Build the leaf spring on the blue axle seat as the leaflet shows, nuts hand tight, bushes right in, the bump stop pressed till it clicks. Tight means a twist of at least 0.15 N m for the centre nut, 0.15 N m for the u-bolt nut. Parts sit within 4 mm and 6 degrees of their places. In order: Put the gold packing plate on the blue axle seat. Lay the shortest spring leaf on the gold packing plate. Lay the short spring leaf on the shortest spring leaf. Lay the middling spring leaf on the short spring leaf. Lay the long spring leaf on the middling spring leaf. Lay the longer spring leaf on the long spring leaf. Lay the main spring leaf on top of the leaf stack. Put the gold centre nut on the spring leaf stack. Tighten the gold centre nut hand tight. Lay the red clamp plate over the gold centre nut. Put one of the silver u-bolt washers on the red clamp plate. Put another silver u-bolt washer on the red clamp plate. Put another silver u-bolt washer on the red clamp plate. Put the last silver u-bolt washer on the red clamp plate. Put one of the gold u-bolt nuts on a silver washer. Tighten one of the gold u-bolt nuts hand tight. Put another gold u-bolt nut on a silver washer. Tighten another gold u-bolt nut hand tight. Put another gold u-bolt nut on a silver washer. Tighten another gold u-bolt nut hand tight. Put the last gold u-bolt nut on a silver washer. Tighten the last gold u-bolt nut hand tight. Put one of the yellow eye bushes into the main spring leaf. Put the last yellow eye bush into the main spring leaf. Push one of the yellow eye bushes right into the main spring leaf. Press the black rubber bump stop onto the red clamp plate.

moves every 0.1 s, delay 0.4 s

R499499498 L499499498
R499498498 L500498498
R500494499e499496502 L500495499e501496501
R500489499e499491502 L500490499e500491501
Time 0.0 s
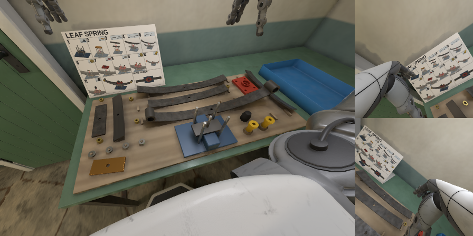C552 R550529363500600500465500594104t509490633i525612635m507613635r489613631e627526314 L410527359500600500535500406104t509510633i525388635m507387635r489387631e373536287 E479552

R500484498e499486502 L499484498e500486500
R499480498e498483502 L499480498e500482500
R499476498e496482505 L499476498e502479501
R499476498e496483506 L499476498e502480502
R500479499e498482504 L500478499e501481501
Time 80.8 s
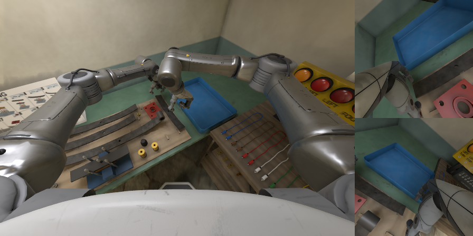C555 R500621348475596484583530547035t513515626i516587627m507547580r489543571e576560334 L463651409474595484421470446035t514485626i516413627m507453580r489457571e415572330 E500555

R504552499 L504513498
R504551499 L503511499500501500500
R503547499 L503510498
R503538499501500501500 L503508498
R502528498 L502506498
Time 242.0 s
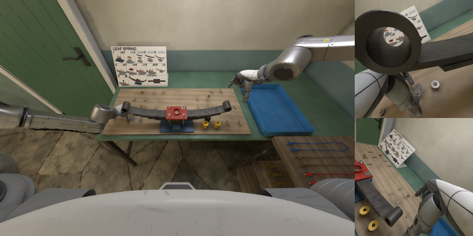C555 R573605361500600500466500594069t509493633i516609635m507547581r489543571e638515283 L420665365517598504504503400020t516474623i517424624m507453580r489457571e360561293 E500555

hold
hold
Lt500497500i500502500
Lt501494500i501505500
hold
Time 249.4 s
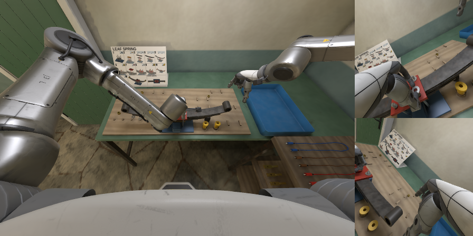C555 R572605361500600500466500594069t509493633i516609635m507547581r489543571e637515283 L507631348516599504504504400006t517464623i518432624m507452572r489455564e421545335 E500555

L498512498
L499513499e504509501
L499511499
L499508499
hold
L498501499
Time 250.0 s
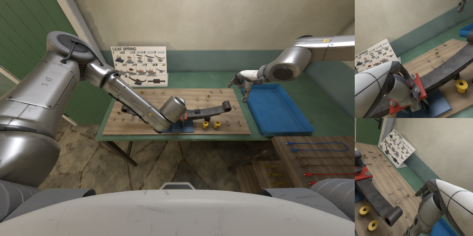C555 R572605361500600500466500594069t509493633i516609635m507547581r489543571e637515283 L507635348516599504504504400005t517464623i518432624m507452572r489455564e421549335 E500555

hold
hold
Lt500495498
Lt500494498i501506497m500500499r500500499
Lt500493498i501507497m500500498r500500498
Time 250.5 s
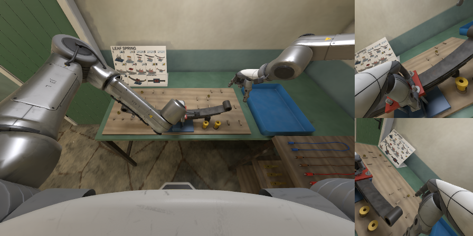C555 R572604361500600500466500594069t509493633i516609635m507547581r489543571e637515283 L507637348516599504504504400005t517464623i518432624m507452572r489455564e422549335 E500555

L499500499t500496499i501505498
Lt500496499i501504499m499500500r500500499
Lt500499500i500501500m500500501r500500501
Lt500501500i500499500
hold
Lt500502500i500498500
hold
Lt499504500i499497500
Lt499509500i499494500m500500503r500501503
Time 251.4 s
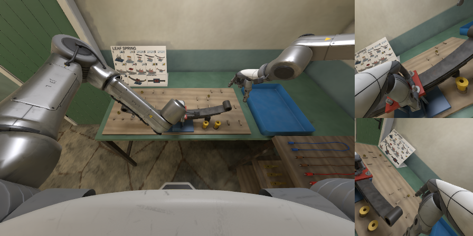C555 R572604361500600500466500594069t509493633i516609635m507547581r489543571e637515283 L506637348516599504504504400006t517465623i518432624m507452571r489455563e422549335 E500555

Lt498511500i499494500m500501506r500501505
Li500497500m500500506r500501506
Lt500502500m499500505
Lt500498500m499500503r500501503
L499498499m500500502
L498490499
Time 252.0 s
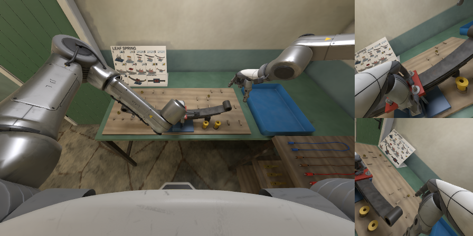C555 R572604361500600500466500594069t509493633i516609635m507547581r489543571e637515283 L507637348516599504504504400019t516475623i517425624m507453575r489456567e422549335 E500555

L496482500500502500500i500499500m500500501
L487479503501506501500e484478496
L477480506501511501500e469474492
L467484508501515501500e456477486
L460488511501518501500e449480480
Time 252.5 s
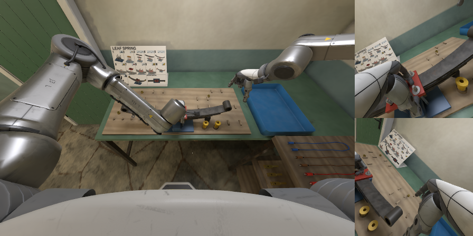C555 R572604361500600500466500594069t509493633i516609635m507547581r489543571e637515283 L506635348516599504504504400019t516474623i518425624m507453580r489457571e420547335 E500555

L457489511501519501500e448482475
L458489511501520501500e452480473
L458489511501520502500
L458489512501519502500
L457489512501519501500
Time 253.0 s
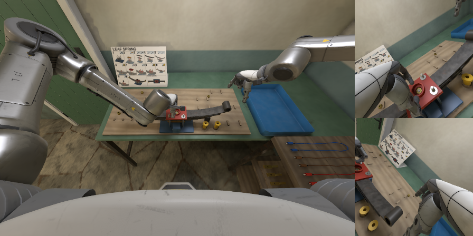C555 R572605361500600500466500594069t509493633i516609635m507547581r489543571e637515283 L492628353514599503480506402019t516474623i518424624m506453580r489457571e399536327 E500555

L457489512501519501500
L458489512502520501500
L458489512501520501500
L458490512501519502500
L459489512501519502500
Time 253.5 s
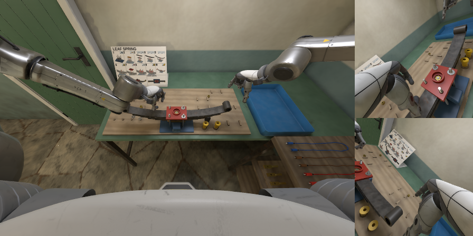C555 R573605361500600500466500594069t509493633i516609635m507547581r489543571e638515283 L470623359511599501447507415019t516474623i518424624m506453580r489457571e378526312 E500555

L460489512501519502500
L459489513501519502500e502487496
L458489512501519502500e499497497
L458490511500519502500e497505499
L458489511501519502500e496511501
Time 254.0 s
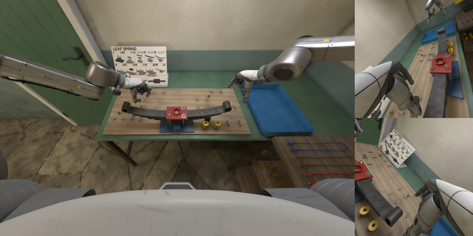C555 R573605361500600500466500594069t509493633i516609635m507547581r489543571e638515283 L449617366509600500421507439019t516474623i518424624m506453580r489457571e373515303 E500555

L459492512501519502500e496516503
L463506511501518502500e497528509
L469523509500515502500e498539513
L482541505500508502500e501541515
L493552502500503501500e504540515
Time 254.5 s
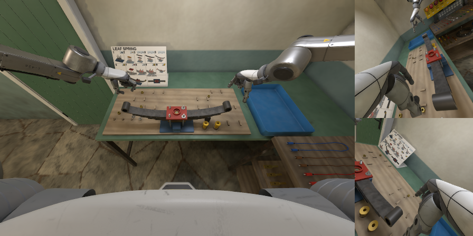C555 R573605361500600500466500594069t509493633i516609635m507547581r489543571e638515283 L427612372506600501405506471019t516474623i518424624m506453580r489457571e370518300 E500555

L500556499
L501556498
L501556498
L501555499
L505551495
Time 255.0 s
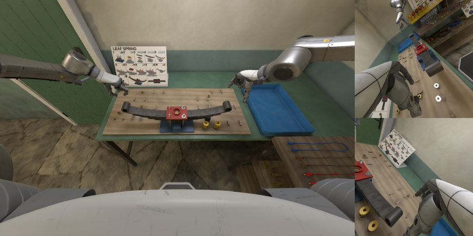C555 R573605361500600500466500594069t509493633i516609635m507547581r489543571e638515283 L416630375504600500401504488019t516474623i518424624m506453580r489457571e370537305 E500555

L510543490
L513528487
L514514486
L509504490
hold
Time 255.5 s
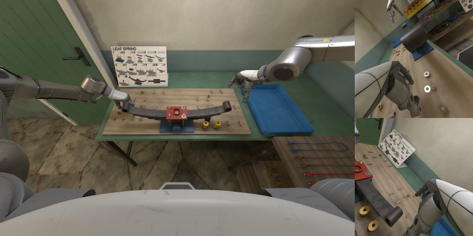C555 R573605361500600500466500594069t509493633i516609635m507547581r489543571e638515283 L418658374504600500401504488019t516474623i518424624m506453580r489457571e373557309 E500555

hold
hold
hold
hold
hold
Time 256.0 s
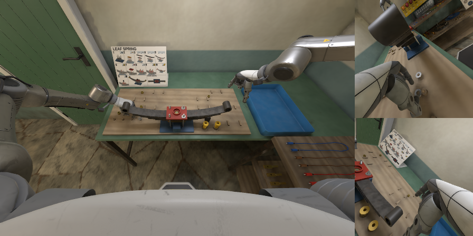C555 R573605361500600500466500594069t509493633i516609635m507547581r489543571e638515283 L422664370503600501401503488019t516474623i518424624m506453580r489457571e373559309 E500555

hold
hold
L501499499
hold
L501499499
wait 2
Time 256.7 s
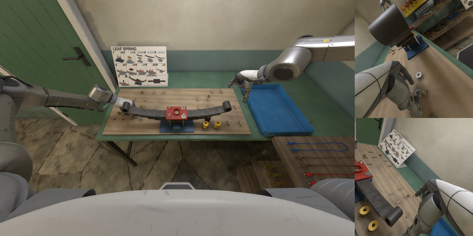C555 R573605361500600500466500594069t509493633i516609635m507547581r489543571e638515283 L422664370504600501401504488019t516474623i518424624m506453580r489457571e373559309 E500555

L500505500
L501511500499499500500
L501514500
L501511500
L500506499
hold
Lt500501500
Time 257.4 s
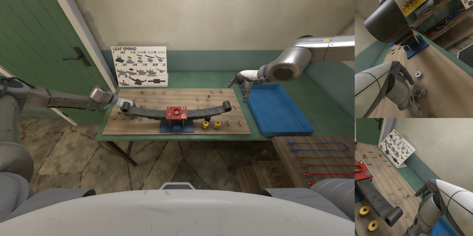C555 R573605361500600500466500594069t509493633i516609635m507547581r489543571e638515283 L422667370504600500401504487019t516474623i518424624m506453580r489457571e374562310 E500555

Lt500498500i500502500
Lt501495500i500505500
hold
Lt501496500i501505500
Lt501496500i501505500
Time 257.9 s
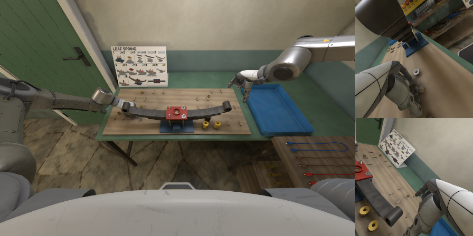C555 R573605361500600500466500594069t509493633i516609635m507547581r489543571e638515283 L422669371503600500401503487019t516474622i518424624m506453580r489457571e375563310 E500555

Lt501496500i501505500
Lt501496500i500505500
Lt501496500i500505500
Lt500499500i500501500
Lt500497499i500504498m500500499r500500499
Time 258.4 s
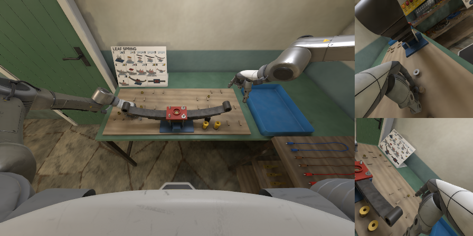C555 R573605361500600500466500594069t509493633i516609635m507547581r489543571e638515283 L422670371504600500401504487008t517467622i519431624m506453580r489457571e375563310 E500555

Lt500496499i501505498m500500497r500500497
Lt500495499m500500496
Lt500495499r500500497
Lt500495499m500500497r500499497
Lt500495499m500500497
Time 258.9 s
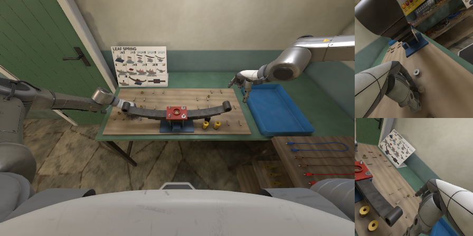C555 R573605361500600500466500594069t509493633i516609635m507547581r489543571e638515283 L422669371504600500401504487007t517466622i518432624m507453579r489457570e375563310 E500555

L499499499
L499496499
L500493499
L500490498t500495498i501506497m500499499r500499499
L500489498t500494498i501507497m500499498r500499498
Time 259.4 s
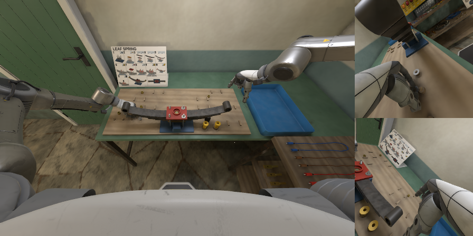C555 R573605361500600500466500594069t509493633i516609635m507547581r489543571e638515283 L422669371504600500401504487006t517465622i518432624m507453574r489456566e375563310 E500555

L500490499t500493498i501508497m500499497r500499497
Lt500492498i501509497m500500497r500499497
Lt500492498m500500497
Lt500492497r500499498
Lt500491497
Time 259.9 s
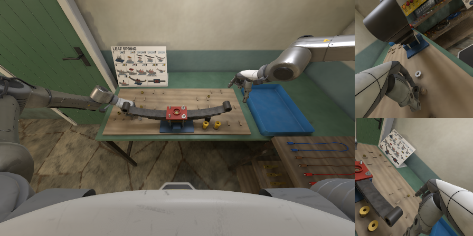C555 R573605361500600500466500594069t509493633i516609635m507547581r489543571e638515283 L422665370503600500401503487006t517465622i519433624m507452571r489455563e374560309 E500555

Lt500491497m500499499
Lt500491497
Lt500491497
Lt500491497
L500498500t500491497
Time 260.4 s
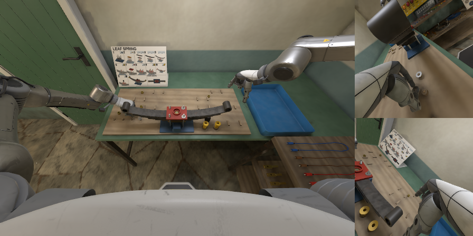C555 R573605361500600500466500594069t509493633i516609635m507547581r489543571e638515283 L422665370504600500401503487007t517465623i518433624m507451568r489453560e374559309 E500555

L500493503t500491497
L500489507t500491497
L500487514t500491497
L500485519t500491497
L500474517t500491497e509486509
L500464510t500491497e503476504
L500455504t500491497e498470500
Re499502503 L500453500t500491497e496470497
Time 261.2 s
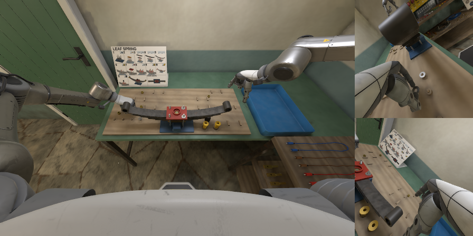C555 R573605361500600500466500594069t509493633i516609635m507547581r489543571e638515283 L422661375504600500401504487007t517465623i518433624m507451568r489453560e376557312 E500555

L500452499t500491497e497469496
L502455499500499500500t500491497e498471496
L509461497500497500500t500491497
L516469495500494500500t500491497
L521480494500491500500t500491497
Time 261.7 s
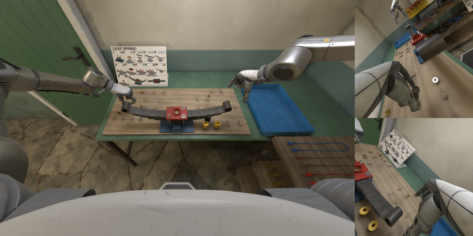C555 R573605361500600500466500594069t509493633i516609635m507547581r489543571e638515283 L422641379503600500401503487007t517465623i518433624m507451568r489453560e374542310 E500555

L523489494500490499500t500491497
L525497493500490499500t500491497
L525500493500490500500t500491497
L525501493500489500500t500491497
L525501493500489500500t500491497
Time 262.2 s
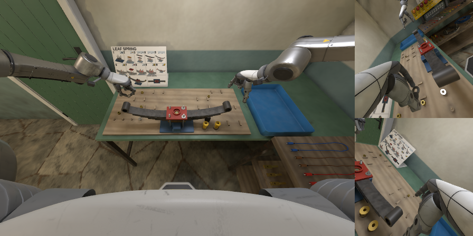C555 R573605361500600500466500594069t509493633i516609635m507547581r489543571e638515283 L429625378503600501403503477007t517465623i518433624m507451568r489453560e373530307 E500555

L525501493501490500500t500491497
L525502493501490500500t500491497
L525502493501489500500t500491497
L525501493500489500500t500491497
L525501493500490500500t500491497
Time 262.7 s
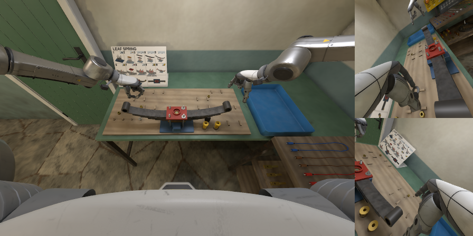C555 R573605361500600500466500594069t509493633i516609635m507547581r489543571e638515283 L442626375503600501409503459007t517465623i518433624m507451568r489453560e375527309 E500555

L525501493501490500500t500491497
L525502493501490500500t500491497
L525502493501490500500t500491497
L525501493501489500500t500491497
L525501493500489501500t500491497
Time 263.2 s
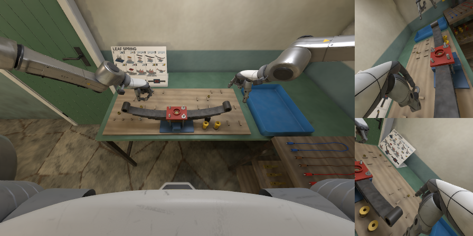C555 R573605361500600500466500594069t509493633i516609635m507547581r489543571e638515283 L456627372502600502418503442007t517465623i518433624m507451568r489453560e382523314 E500555

L526502492500489501500t500491497
L527502493501489500500t499491497
L527502493501489500500t499491497
L527501493501489500500t499491497e526504514
L525501492501489501500t499491497e521509512
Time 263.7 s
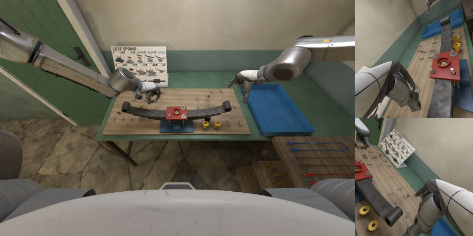C555 R573605361500600500466500594069t509493633i516609635m507547581r489543571e638515283 L469628369501600503431503427007t517465623i518433624m507451568r489453560e394519321 E500555

L522502492501490501500t499491497e517513511
L517501494501492500500t499491497e515512509
L513501496500495500500t499491497e512509507
L506501497500497500500t499491497e507507504
L501499498501499500500t499491497e501504501
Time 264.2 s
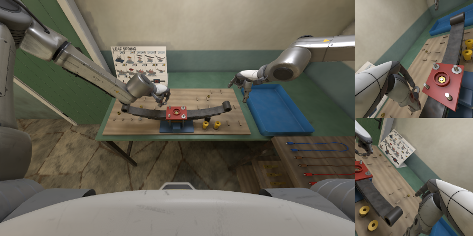C555 R573605361500600500466500594069t509493633i516609635m507547581r489543571e638515283 L483629366500600504448503415007t517465623i518433624m507451568r489453560e405521327 E500555

Lt499491497
Lt499491497
Lt499491497
Lt499491497
Lt499491497
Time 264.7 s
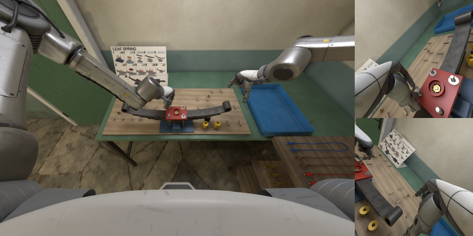C555 R573605361500600500466500594069t509493633i516609635m507547581r489543571e638515283 L487630364499600504454503411007t517465623i518433624m507451568r489453560e408523329 E500555

Lt499491497
Lt499491497
Lt499491497
Lt499491497
Lt499491497
L499499500t499491497
Lt499491497
Lt499491497
Lt499491497
Lt499491497
Lt499491497
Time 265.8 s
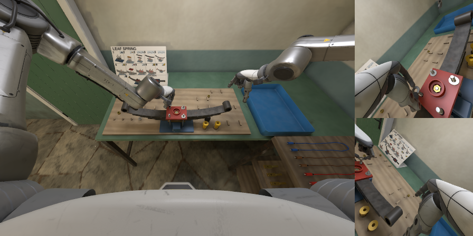C555 R573604361500600500466500594069t509493633i516609635m507547581r489543571e638515283 L487630365499600504453504412007t517465623i518433624m507451568r489453560e408523329 E500555

L498502498t499491496
L498508498t499491496
L498512498t499491497
L499515499t499492497
L499513499t499492497
L499511499t499492497
L499507499t499492497
Lt499492497
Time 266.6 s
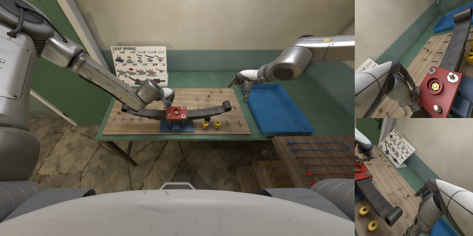C555 R573604361500600500466500594069t509493633i516609635m507547581r489543571e638515283 L487634365499600504453504412007t517465622i518433624m507451568r489453560e408528330 E500555

Lt499492497
Lt499491497
Lt499492497
Lt498492497
Lt498492497
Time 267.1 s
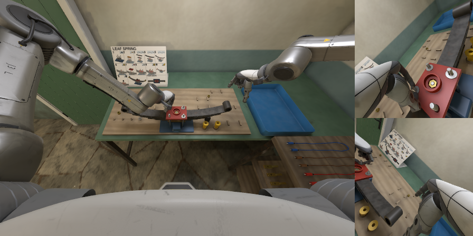C555 R573604361500600500466500594069t509493633i516609635m507547581r489543571e638515283 L487638364499600504453504412007t517465622i518433624m507451568r489453560e407532330 E500555

Lt498491497
Lt498491497
Lt499496499i501504498
Lt500501500i500501500
Li500499500
Lt500501500
Lt500501500i500498500
Lt499504500i499496500m500501505r500502504
Lt499507500i499493500m500501506r500503507
Lt499507500i499494499m500500506r500503507
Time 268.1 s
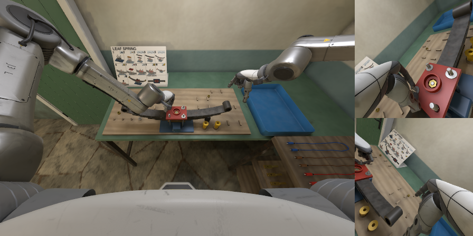C555 R573604361500600500466500594069t509493633i516609635m507547581r489543571e638515283 L487638364499600504453504412008t517466622i518433624m507451568r489453560e407532330 E500555

Lm500500506r500501506
Lm500501506r500500504
L499495499m500501505
L498487499e503487499
L492480500499502499500i500499500r500500501
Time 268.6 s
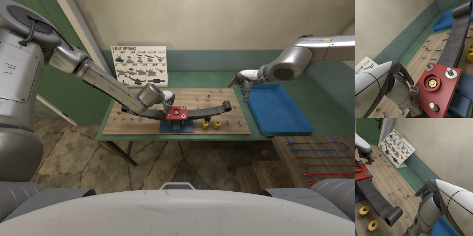C555 R573604361500600500466500594069t509493633i516609635m507547581r489543571e638515283 L487638364499600504453504412018t516473622i517425623m507452575r489457568e407532330 E500555

L483476502497505498500
L470477503495509496500
L459478506494512494500
L452480507493515492500
L450480508492516492500
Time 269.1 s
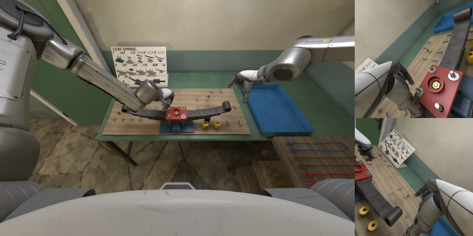C555 R573605361500600500466500594069t509493633i516609635m507547581r489543571e637516283 L484632365501600503451503413019t516474622i517424623m507453580r489457571e403525327 E500555

L450480508492515492500
L451479509492515493500
L451479509492515493500e491492489
L451479509492516493500e489505492
L453491507492515493500e488522498
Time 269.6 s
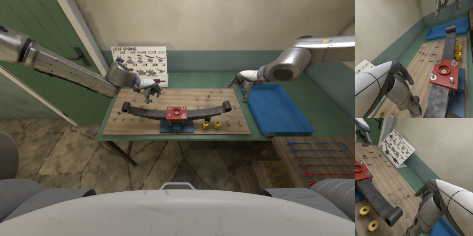C555 R573605361500600500466500594069t509493633i516609635m507547581r489543571e638516283 L462621368512599489430500428019t516474622i517424623m507453580r489457571e385517314 E500555

L458509506492513494500e491535505
L470529504494509496500e494546510
L485544502e495551509
L497552500e500549510
L500553498
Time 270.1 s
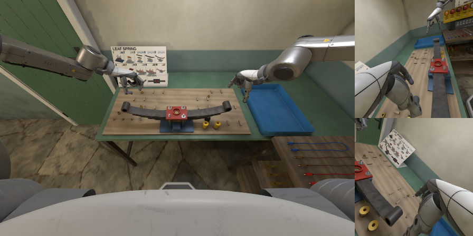C555 R573604361500600500466500594069t509493633i516609635m507547581r489543571e638515283 L439615372519594473414502449019t516474622i517424623m507453580r489457571e377521309 E500555

L501553498
L500553499
L500550495
L500544489
L500533483
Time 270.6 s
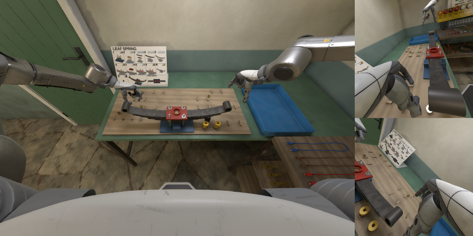C555 R573605361500600500466500594069t509493633i516609635m507547581r489543571e638515283 L435641373519593469412502452019t516474622i517424623m507453580r489457571e377544313 E500555

L500518480
L500507484
L500501491
hold
hold
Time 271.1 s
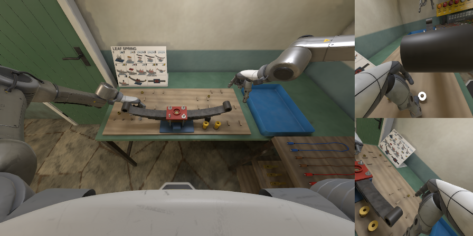C555 R573605361500600500466500594069t509493633i516609635m507547581r489543571e638515282 L435661367519593469412502452019t516474622i517424623m507453580r489457571e377558313 E500555

hold
hold
hold
hold
hold
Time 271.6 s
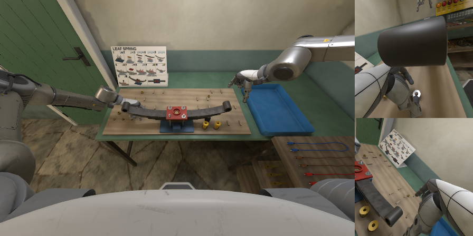C555 R573605361500600500466500594069t509493633i516609635m507547581r489543571e638515283 L435662365519593470412502452019t516474622i517424623m507453580r489457571e376558312 E500555

L501505499
L502511499500501500500
L501513499
L500511500
L500506499
hold
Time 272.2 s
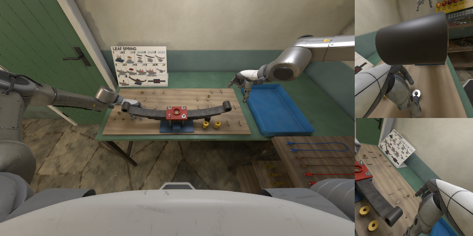C555 R573605361500600500466500594069t509493633i516609635m507547581r489543571e638515283 L435664365519593469412502452019t516474622i517424623m507453580r489457571e377560312 E500555

L500499499
hold
Lt500498500i500501500
Lt501495500i501505500
hold
Lt501495500i501505500
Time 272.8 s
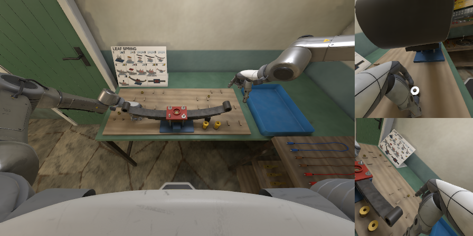C555 R573605361500600500466500594069t509493633i516609635m507547581r489543571e638515283 L435667365519593469412502452019t516474622i517424623m507453580r489457571e378563313 E500555

Lt501495500i500505500
Lt501495500
Lt501495500i500505500
Lt500498500i500502500
Lt500498499i500503499r500500499
Lt500496498i501504498m500500497r500500497
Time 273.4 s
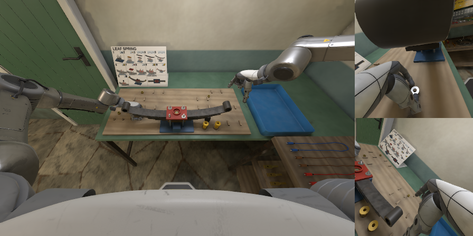C555 R573605361500600500466500594069t509493633i516609635m507547581r489543571e638515283 L435667365519593469412502452008t517467622i518431624m507453580r489457571e378563313 E500555

hold
Lt500494499i501506498m500500496r500500497
Lt500496499i500504499m500500497r500500497
Lm500500497r500500497
Lm500500497r500499497
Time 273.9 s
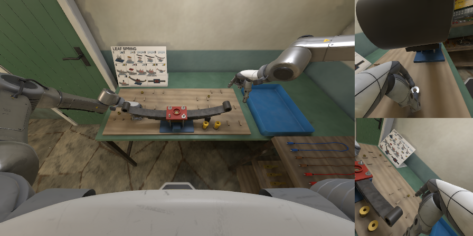C555 R573605361500600500466500594069t509493633i516609635m507547581r489543571e638515283 L435667365519593469412502452006t517465622i518432624m507453578r489457569e378563313 E500555

hold
hold
hold
hold
L500499499
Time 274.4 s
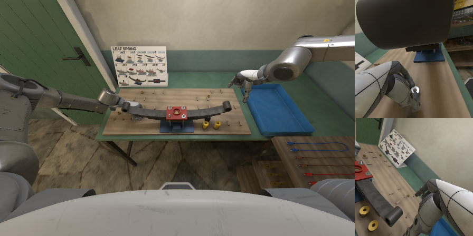C555 R573605361500600500466500594069t509493633i516609635m507547581r489543571e638515283 L435667365519593469412502452006t517465622i518432624m507453573r489456564e378563313 E500555

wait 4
L501499499
hold
hold
hold
L500497499
L500495499
